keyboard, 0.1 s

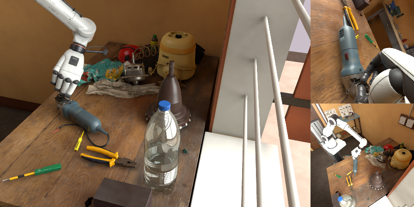R -356 680 1033, -38 93 -2, 4 -1 -100, 0, tips 25 52 155, 26 82 157, 9 62 105, -14 58 92, -31 57 83. Base. Camera 1511, 2 56 83, 100 -3 0

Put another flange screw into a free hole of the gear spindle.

> d1 r1 s3 k1 l1
